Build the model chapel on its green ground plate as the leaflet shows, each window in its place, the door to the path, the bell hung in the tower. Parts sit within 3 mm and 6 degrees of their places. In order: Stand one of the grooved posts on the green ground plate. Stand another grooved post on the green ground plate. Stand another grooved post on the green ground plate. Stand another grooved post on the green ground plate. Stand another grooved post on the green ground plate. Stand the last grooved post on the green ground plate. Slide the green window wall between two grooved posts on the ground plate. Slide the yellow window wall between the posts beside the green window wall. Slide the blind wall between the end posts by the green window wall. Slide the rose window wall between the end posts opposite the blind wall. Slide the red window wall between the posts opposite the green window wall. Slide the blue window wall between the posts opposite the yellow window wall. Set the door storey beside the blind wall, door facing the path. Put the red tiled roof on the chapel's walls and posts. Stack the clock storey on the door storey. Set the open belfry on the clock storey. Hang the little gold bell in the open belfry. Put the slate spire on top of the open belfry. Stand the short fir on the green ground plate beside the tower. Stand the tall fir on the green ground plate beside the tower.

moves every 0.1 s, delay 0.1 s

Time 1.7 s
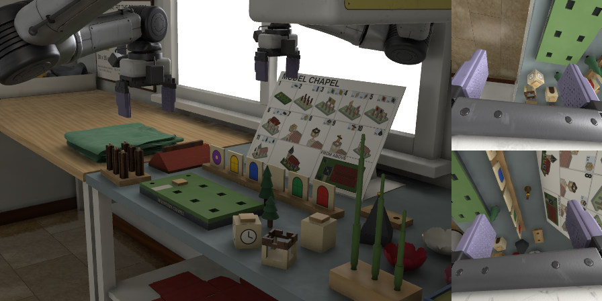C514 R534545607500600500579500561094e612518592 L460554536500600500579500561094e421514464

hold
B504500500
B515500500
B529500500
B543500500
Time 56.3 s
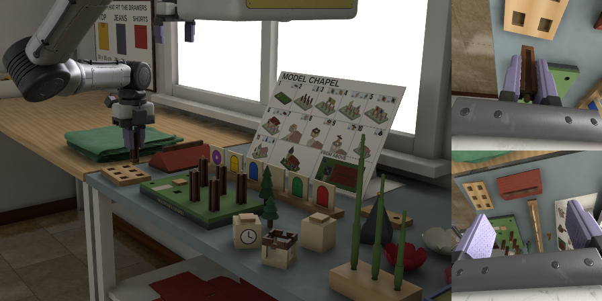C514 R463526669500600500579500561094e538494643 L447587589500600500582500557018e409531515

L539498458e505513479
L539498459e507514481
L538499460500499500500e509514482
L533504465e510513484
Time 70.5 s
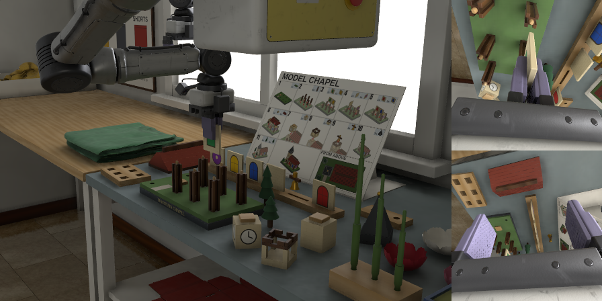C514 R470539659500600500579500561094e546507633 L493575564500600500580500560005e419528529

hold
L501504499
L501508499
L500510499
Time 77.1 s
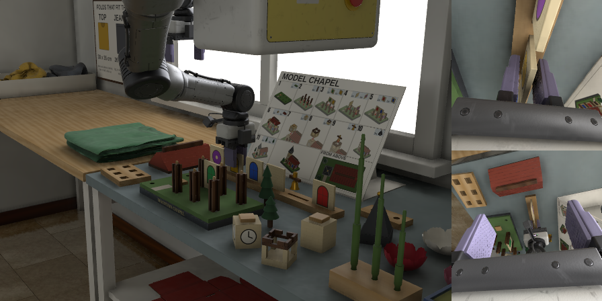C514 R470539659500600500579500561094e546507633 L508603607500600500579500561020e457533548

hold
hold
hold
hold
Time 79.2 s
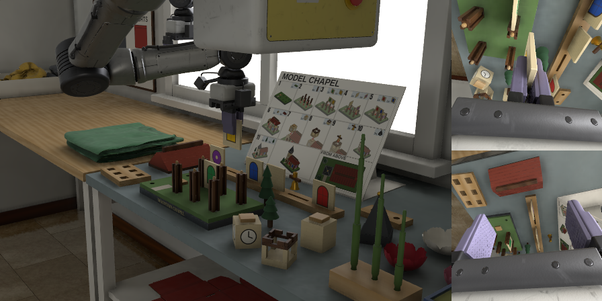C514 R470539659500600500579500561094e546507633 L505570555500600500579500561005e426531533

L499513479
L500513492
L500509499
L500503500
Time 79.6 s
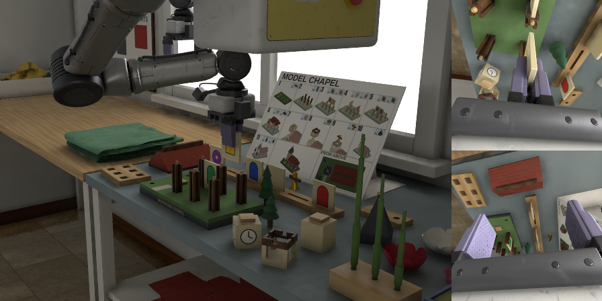C514 R470539659500600500579500561094e546507633 L505575549500600500579500561005e426534529

hold
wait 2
L500507500
L500513500
L501513499
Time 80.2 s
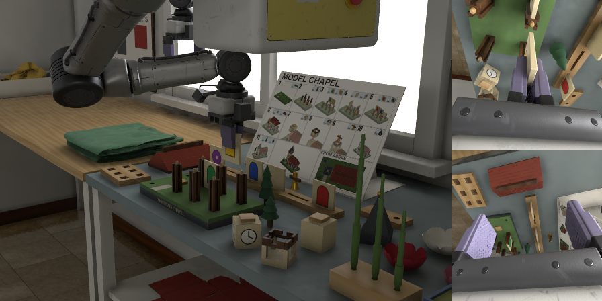C514 R470539659500600500579500561094e546507633 L505577549500600500579500561005e426535528

L500509500
L500507500
L500506500
hold
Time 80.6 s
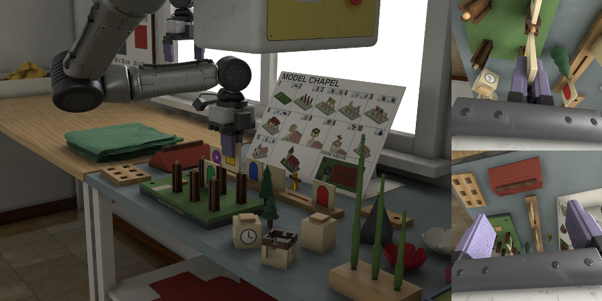C514 R470539659500600500579500561094e546507633 L505581549500600500579500561005e426537527

L500501500
hold
hold
L500507500
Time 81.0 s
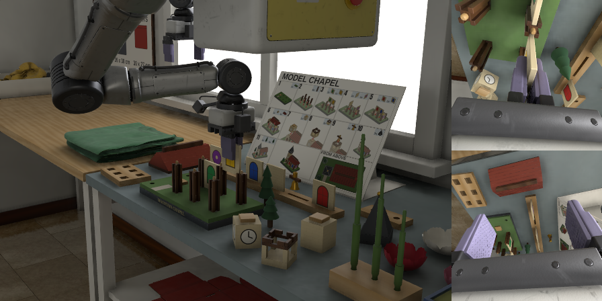C514 R470539659500600500579500561094e546507633 L505582549500600500579500561005e426537527

L500515500
L500521500e502505497
L500524500
L500524500500500500500
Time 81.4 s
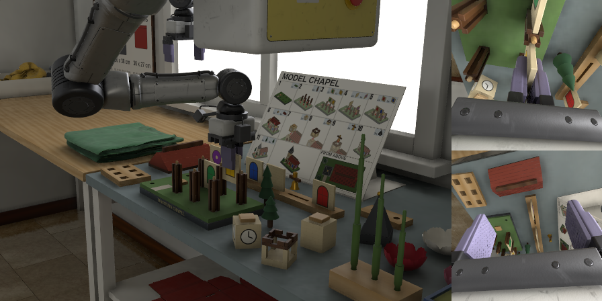C514 R470539659500600500579500561094e546507633 L505590549500600500579500561005e427539525

L500521499
L500516500
L500510500
L500505500
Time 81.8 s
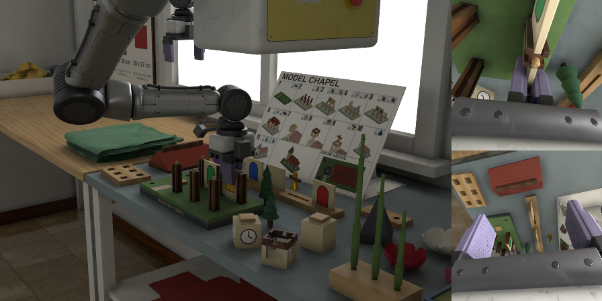C514 R470539659500600500579500561094e546507633 L505597549500600499579501561005e428542523

hold
hold
L500500500500500500512
hold
hold
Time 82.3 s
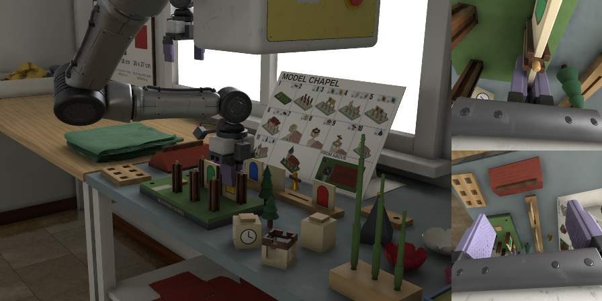C514 R470539659500600500579500561094e546507633 L505598549500600500579500561010e428542523

hold
hold
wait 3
L500491500500500500503
L500481500
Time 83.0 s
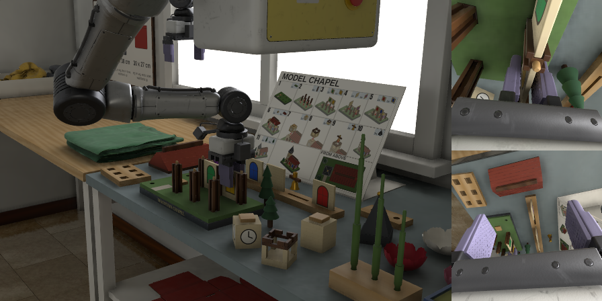C514 R470539659500600500579500561094e546507633 L505597549500600499579501561017e428542523

L502470503e498488512
L507465507
L519476518
L530493528
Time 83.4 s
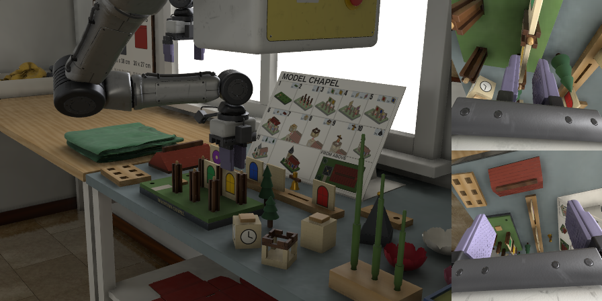C514 R470539659500600500579500561094e546507633 L507585551500600500579500561020e430538530

L537502533
L537504534e539499525
L536505534e539497523
L533506533e538498519
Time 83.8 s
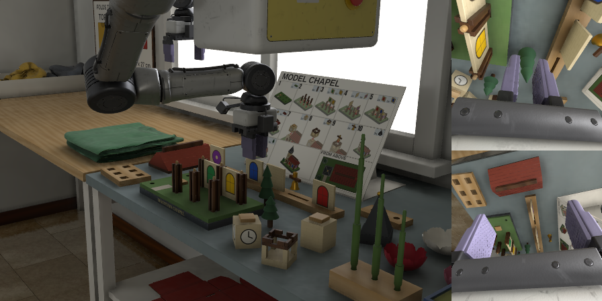C514 R470539659500600500579500561094e546507633 L520585564500600499579501561020e443538538

L527510525e531500512
L518515517
L509516509
L503513503
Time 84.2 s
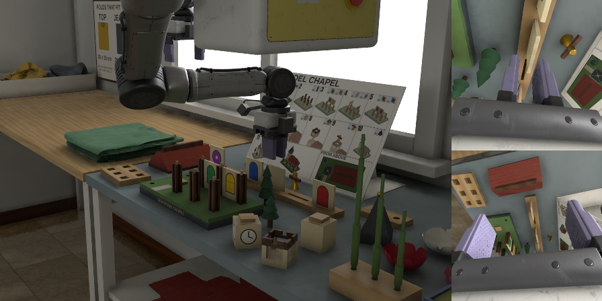C514 R470539659500600500579500561094e546507633 L532589575500600499579501561020e456538544

L500507500
L500502499501500500500
L500500500
hold
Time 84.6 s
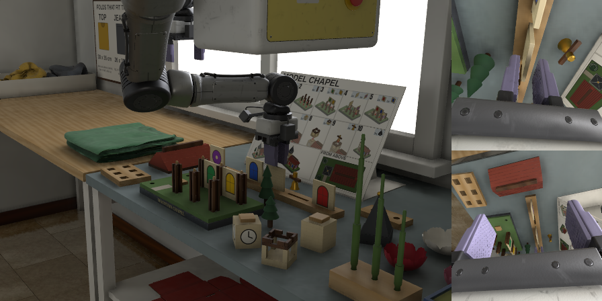C514 R470539659500600500579500561094e546507633 L532593576500600500579500561020e458539543

L500501500
L500507500
L500513500
L500518500
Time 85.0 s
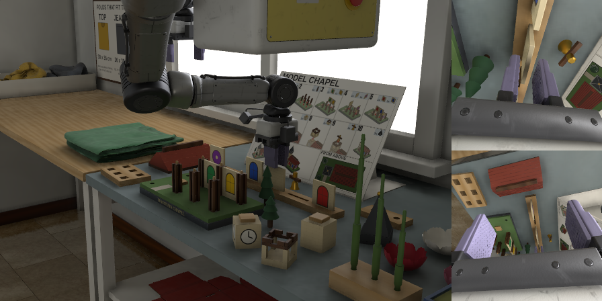C514 R470539659500600500579500561094e546507633 L532596576500600500579500561020e459540542

L500520500
L500517500
L500511500
L500506500
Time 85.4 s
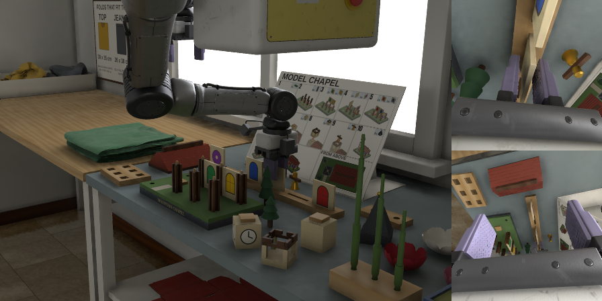C514 R470539659500600500579500561094e546507633 L532603576500600500579500561020e460543540

hold
hold
hold
L500500500500500500480
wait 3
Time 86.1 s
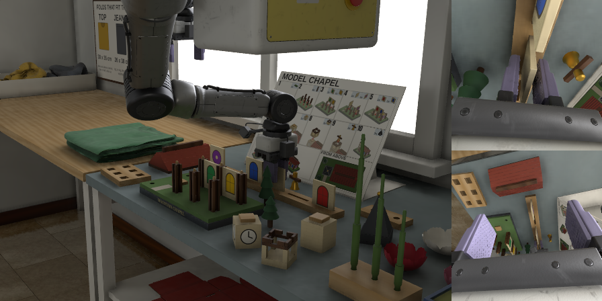C514 R470539659500600500579500561094e546507633 L532603576500600500579500561020e460543540

hold
hold
hold
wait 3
L500490500
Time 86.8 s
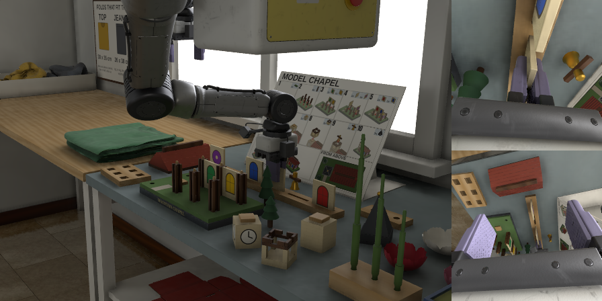C514 R470539659500600500579500561094e546507633 L532603576500600500579500561005e460543540

L499479500500501500500e493491507
L493467499500506500500e485484510
L484460498500513500500e476480511
L471462495499523500500e465475509
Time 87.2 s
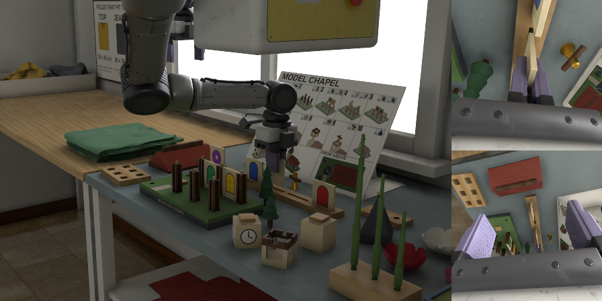C514 R470539659500600500579500561094e546507633 L531595575500600500581500558005e457539543

L460469493499531500500e456472505
L456473493499536500500e455469502
L459476493500537500500e458468500
L462477493500538500500
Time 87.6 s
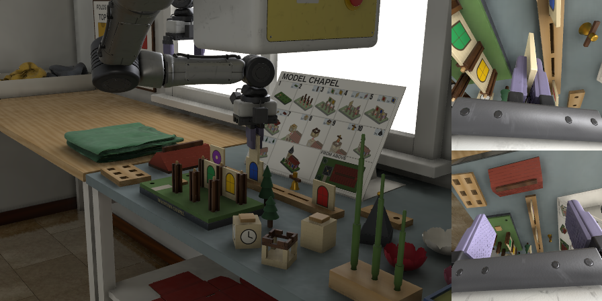C514 R470539659500600500579500561094e546507633 L514579572500600500599500513005e436524545

L462478493500538501500
L461477494499538501500
L460477494499537501500
L456481493500537500500
